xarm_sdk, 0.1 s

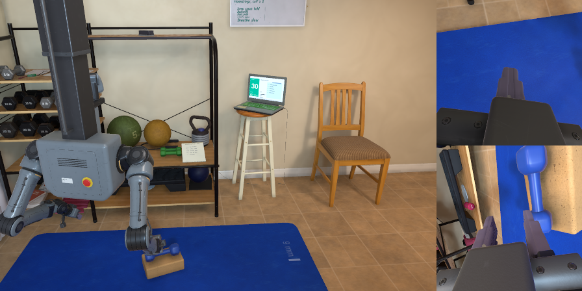R 230 -230 254, 82 18 -55, -49 -29 -82, 41. L 318 306 308, 65 -8 -75, -13 -99 -1, 0. Base. Camera -1254 -828 1462, 92 16 -37, 17 -99 0
right.set_servo_cartesian([229.8, -229.9, 253.7, -123.7, -8.4, -72.2])
right.set_gripper_position(368)
left.set_servo_cartesian([317.8, 306.2, 308.3, -179.6, -41.2, -7.5])
left.set_gripper_position(0)
base.move(0.0, 0.0, 0.0)

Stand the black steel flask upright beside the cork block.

right.set_servo_cartesian([230.6, -228.7, 253.6, -123.6, -8.4, -72.2])
left.set_servo_cartesian([339.9, 328.2, 345.9, -179.3, -43.8, -6.2])
left.set_gripper_position(8)
base.move(-0.1, 0.0, 0.0)
